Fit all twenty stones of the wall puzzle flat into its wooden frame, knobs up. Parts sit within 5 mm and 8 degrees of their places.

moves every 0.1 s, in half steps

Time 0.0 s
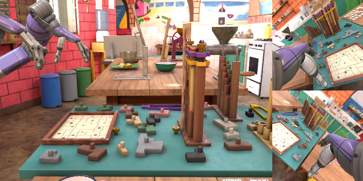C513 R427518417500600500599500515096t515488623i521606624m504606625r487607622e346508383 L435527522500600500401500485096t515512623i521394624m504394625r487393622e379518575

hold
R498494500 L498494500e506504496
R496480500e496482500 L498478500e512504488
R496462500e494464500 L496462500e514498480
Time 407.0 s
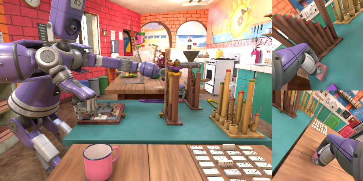C513 R458551388500600500599500485014t515526624i515567626m506543574r490540566e364506363 L580580550510599497404511524014t515474625i515433626m507456574r490460566e480520564

hold
Li500506500
Lt500494500i500506500
Lt500495500i501506500
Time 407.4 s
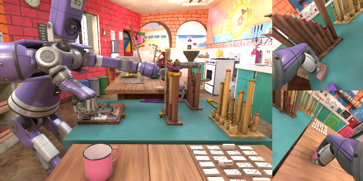C513 R458551388500600500599500485014t515526624i515567626m506543574r490540566e364506363 L580580550510599497404511524003t515467625i515440626m507456574r490460566e480520564

Lt500498499i500503499
Lt501494497i501507497m500500499
L500502500t501489496i502511496m500500497r500500497
Lt501486495i502513495
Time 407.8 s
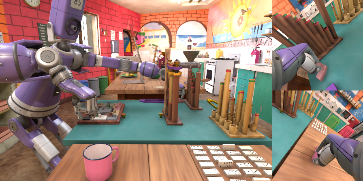C513 R458551388500600500599500485014t515526624i515567626m506543574r490540566e364506363 L580581550510599497404511524002t515466624i516442625m507456573r490460565e480520564

Lm500500497
Lm500500497r500500497
Lt502487496m500500497
Lm500500497r500500497
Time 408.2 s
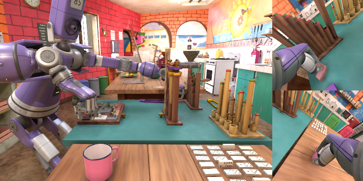C513 R458551388500600500599500485014t515526624i515567626m506543574r490540566e364506363 L580581550510599497404511524002t515466624i516442625m507456569r490460561e480520564

hold
Lm500500497r500499497
L500486500
L500464500
L488440494500506500500m500500497r500499498
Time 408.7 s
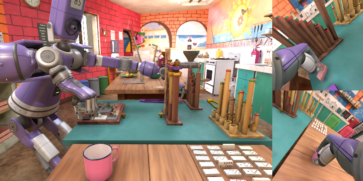C513 R458551388500600500599500485014t515526624i515567626m506543574r490540566e364506363 L580578550510599497404510524002t515466624i516442625m507456566r490459558e480518565

L462428480500516500500
L434440468500528500500
L408466453500540500500m500499499r500498499e450476578
L396490447500546502500e448486568
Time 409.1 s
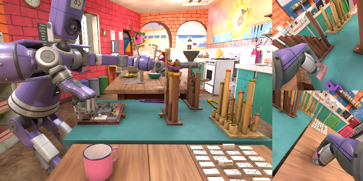C513 R458551388500600500599500485014t515526624i515567626m506543574r490540566e364506363 L568566543510599496410511542002t515466624i516442625m507456563r490458556e472512579

L390498445498546502500e452494558
L390500443498546502500e458500546
L392500443500548502500e464498536
L392500443500548502500
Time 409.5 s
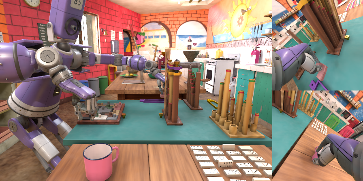C513 R458551388500600500599500485014t515526624i515567626m506543574r490540566e364506363 L548566532509599493426511566002t515466624i516442625m507455563r490457555e462511589

L390500443498548502500
L392500445498548502500
L392500443498548502500
L392500443500546502500
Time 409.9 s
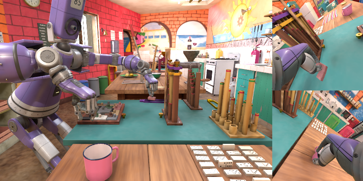C513 R458551388500600500599500485014t515526624i515567626m506543574r490540566e364506363 L523566519505599491456511589002t515466624i516442625m507455563r490457555e457511594

L390500441500548502500
L394500443498548502500
L390500443498548502500e504498498
L394500445500546502500
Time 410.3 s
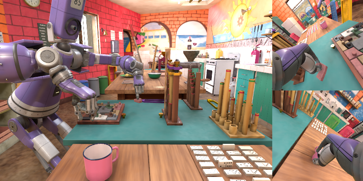C513 R458551388500600500599500485014t515526624i515567626m506543574r490540566e364506363 L500566506502599490489511599002t515466624i516442625m507455563r490457555e456511594

L394498443500546502500
L392500443500548502500
L392500443500548500500
L394500445500546500500
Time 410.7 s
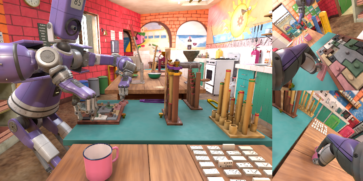C513 R458551388500600500599500485014t515526624i515567626m506543574r490540566e364506363 L477566494498600490523510597002t515466624i516442625m507455563r490457555e461513590

L392498443498546502500e546510450
L398504445500544502500e552510440
L408512451500540500500e548518438
L434522466500528500500e534520450
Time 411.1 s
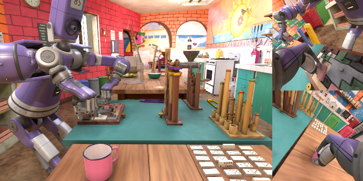C513 R458551388500600500599500485014t515526624i515567626m506543574r490540566e364506363 L456567482495600492552510585002t515466624i516442625m507455563r490457555e472516579

L464532482498514502500e516520472
L488530494
L498516500
L500502500500500500500
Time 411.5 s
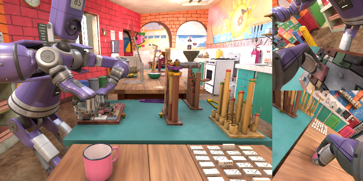C513 R458551388500600500599500485014t515526624i515567626m506543574r490540566e364506363 L451573480494599491557511581002t515466624i516442625m507455563r490457555e474519575

hold
hold
L500500500502502496500
L500502500504504492500
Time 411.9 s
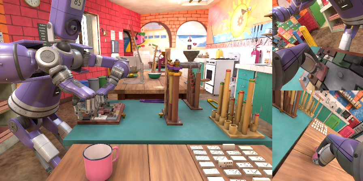C513 R458551388500600500599500485014t515526624i515567626m506543574r490540566e364506363 L451573480494600492558510581002t515466624i516442625m507455563r490457555e474519575

L498506500504506492500
L498510500
L500510500
L500510500
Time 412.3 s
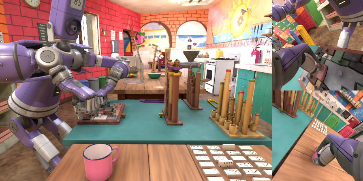C513 R458551388500600500599500485014t515526624i515567626m506543574r490540566e364506363 L451575480498600494560506579002t515466624i516442625m507455563r490457555e475520573

L500510500
L500510500
L500512500
L500512500
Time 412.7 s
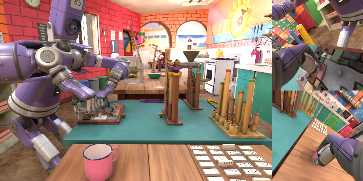C513 R458551388500600500599500485014t515526624i515567626m506543574r490540566e364506363 L451577480498600494560506579002t515466624i516442625m507455563r490457555e475521573

L500510500
L500508500
hold
hold
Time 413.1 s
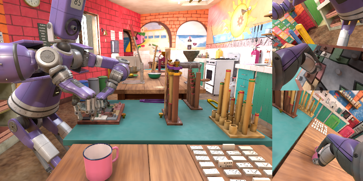C513 R458551388500600500599500485014t515526624i515567626m506543574r490540566e364506363 L451579480498600494560506579003t515467624i516441625m507455563r490457555e475522573

Lt501490497i501509497
Lt500497499i500503499
Lt500501500i500499500
Lt500501500i500499500
Lt500502500i500498500
Lt500502500i499498500
Lt500503500i499498500
Lt500501500i499498500m500500502r500501502
Lt500501500i500498500m500499504r500501505
Lr500501505
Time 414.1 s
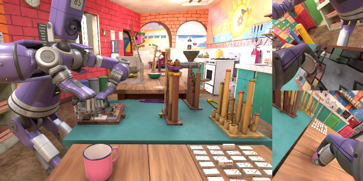C513 R458551388500600500599500485014t515526624i515567626m506543574r490540566e364506363 L451579480498600494560506579008t515470624i515438625m507455564r490457556e475522573

Lm500500502r500501504
Lm500501501
Lm500501501r500501501
L500496500m499500502r500501502
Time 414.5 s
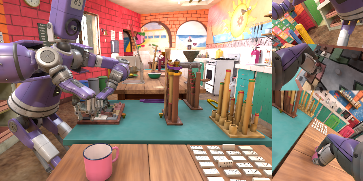C513 R458551388500600500599500485014t515526624i515567626m506543574r490540566e364506363 L451579480498600494560506579009t515470624i515437625m507455567r490458561e475522573

L502476504r500501502
L502452516t500503500i499497500m499500502r500501503
L508440552t500504500i499496500m500502505r500500503
L511442590
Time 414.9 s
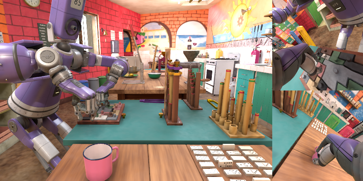C513 R458552388500600500599500485014t515526624i515567626m506543574r490540566e364506363 L452569487498600494560506579013t515473624i515434625m506456571r490460565e472517578

L515450616i500498500m500501504
L517458628m500500502r500500501
L517462632502498500500
L515462632
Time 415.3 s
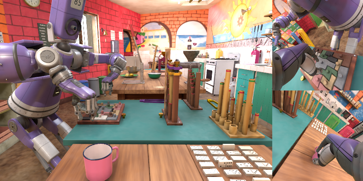C513 R458551388500600500599500485014t515526624i515567626m506543574r490540566e364506363 L455560514499600493559506580014t515474624i515433625m506457574r490459566e448509599

L515466624
L515470612
L511478584e434490520
L508484558e460502510
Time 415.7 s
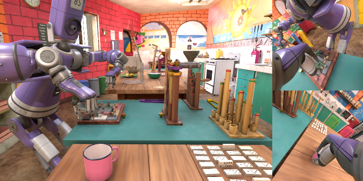C513 R458551388500600500599500485014t515526624i515567626m506543574r490540566e364506363 L457554534498600493560506580014t515474624i515433625m506457574r490459566e427504608

L506492530e482504504
L502498510e494498502
hold
hold
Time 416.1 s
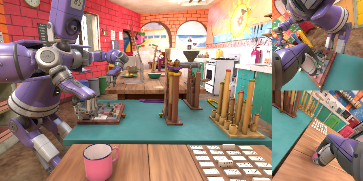C513 R458552388500600500599500485014t515526624i515567626m506543574r490540566e364506363 L457554537498600494560506580014t515474624i515433625m506457574r490459566e424504608

hold
hold
hold
hold
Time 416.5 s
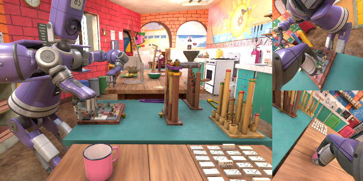C513 R458551388500600500599500485014t515526624i515567626m506543574r490540566e364506363 L457554537498600494560506580014t515474624i515433625m506457574r490459566e424504608

hold
hold
hold
hold
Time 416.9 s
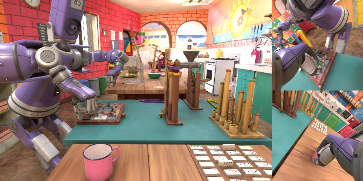C513 R458551388500600500599500485014t515526624i515567626m506543574r490540566e364506363 L457554537498600494560506580014t515474624i515433625m506457574r490459566e424504608

done
